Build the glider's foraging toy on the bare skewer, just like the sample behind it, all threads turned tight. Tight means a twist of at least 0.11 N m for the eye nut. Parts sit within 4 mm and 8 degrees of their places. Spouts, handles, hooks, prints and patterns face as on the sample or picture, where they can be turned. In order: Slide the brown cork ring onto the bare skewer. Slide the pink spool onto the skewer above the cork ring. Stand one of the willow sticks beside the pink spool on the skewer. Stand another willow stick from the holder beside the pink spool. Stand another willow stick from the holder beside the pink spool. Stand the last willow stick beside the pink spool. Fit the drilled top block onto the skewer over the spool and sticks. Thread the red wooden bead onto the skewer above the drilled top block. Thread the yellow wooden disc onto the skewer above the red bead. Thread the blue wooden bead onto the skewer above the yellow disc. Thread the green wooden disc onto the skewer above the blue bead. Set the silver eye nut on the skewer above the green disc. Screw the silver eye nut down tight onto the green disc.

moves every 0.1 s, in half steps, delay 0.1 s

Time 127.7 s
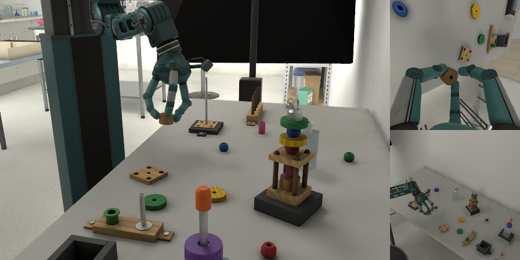C519 R484562476493579438430453447030t500473652i514508649m478513651e435514553

R547448579500480500500
R547448579502480501500
R548448582502480501500
R548450582500480500500
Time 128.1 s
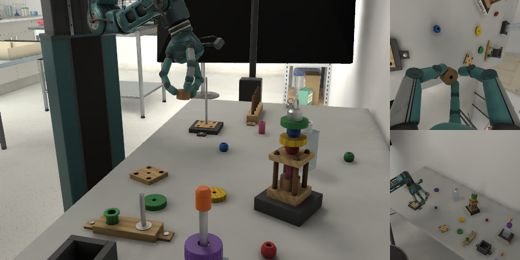C519 R494552493502579438438452437030t500473652i514508649m478513651e432515557

R549450580501480498500
R547450579501480498500
R540466569502484501500
R535486557502486501500
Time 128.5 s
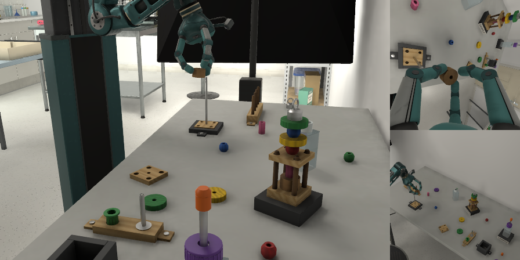C519 R504541509511578439448452429030t500473652i514508649m478513651e433514556

R521508534
R509520513500496500500
R499518502
R498508499
